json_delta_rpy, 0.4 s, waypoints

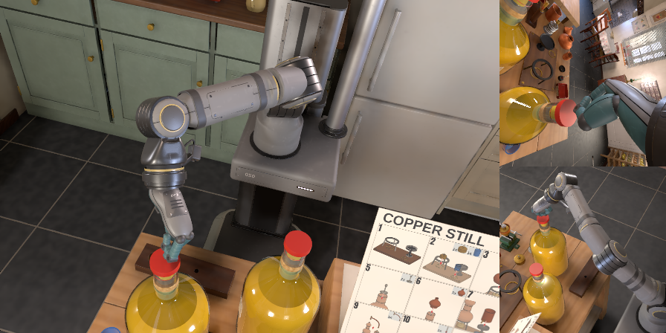R 617 -108 392, 21 -24 -95, 69 72 -3, 0, tips 24 42 71, 14 43 106, 5 37 65. Base. Camera 967 50 970, -71 -9 -70, -23 97 11

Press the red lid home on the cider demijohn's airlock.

{"arm": {"position": {"x": -0.5, "y": -1.7, "z": -2.5}, "rotation": {"roll": 5.3, "pitch": -1.1, "yaw": -0.1}, "thumb": {"thumb_x": -5.6, "thumb_y": -4.9, "thumb_z": -2.5}, "index": {"index_x": 0.0, "index_y": -3.0, "index_z": -1.0}, "middle": {"middle_x": 0.2, "middle_y": -0.7, "middle_z": -2.1}}, "base": {"forward": 0.7, "left": 0.2, "turn_left": 0.0}}
